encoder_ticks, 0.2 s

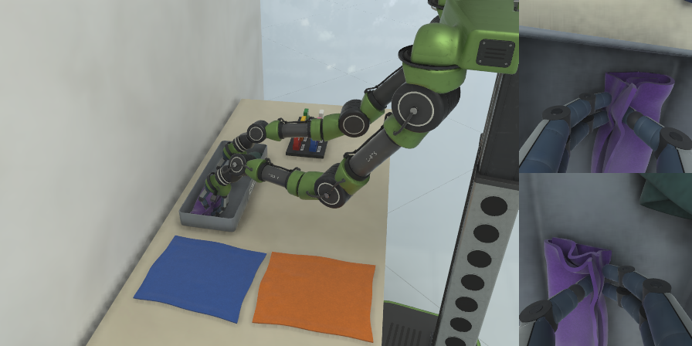R joints -10 35 47 16 -31 160, 770 -82 32, 21 8 -97, -91 -33 -23, 4, tips 0 -18 145, 12 5 147, -12 2 147. L joints -13 28 60 -30 -41 -141, 734 118 31, 22 4 -97, 96 18 23, 3, tips 0 18 145, 12 -2 146, -12 -2 145. Torso joints 658. Base. Camera 5 1274 1080, 36 -75 -55, -91 -40 -4
1938,2452,2585,2234,1698,3863,4,0,-18,145,12,5,147,-12,2,147,1897,2363,2730,1705,1583,440,3,0,18,145,12,-2,146,-12,-2,145,658,0,0,2048

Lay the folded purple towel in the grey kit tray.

1939,2461,2575,2234,1678,3857,0,0,-11,142,12,3,144,-12,1,144,1900,2372,2726,1730,1565,419,0,0,12,142,12,-2,144,-12,-2,144,658,0,0,2048
